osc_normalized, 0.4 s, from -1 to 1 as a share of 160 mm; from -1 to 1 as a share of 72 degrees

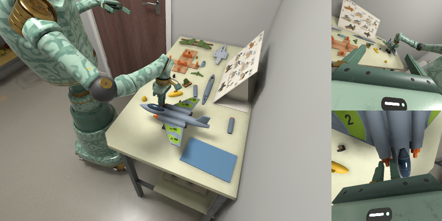R 443 -314 876, -12 -16 -98, -58 -79 20, 17. L 325 239 1128, 54 -84 -12, -77 -54 35, 110. Base. Camera 337 -935 1540, 13 65 -75, 98 -22 -2

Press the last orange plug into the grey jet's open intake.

[-0.005, 0.012, 0.017, -0.002, 0.005, 0.002, 0.57, 0.002, 0.000, -0.001, 0.000, 0.000, 0.000, -1.00, 0.000, 0.000, 0.000]
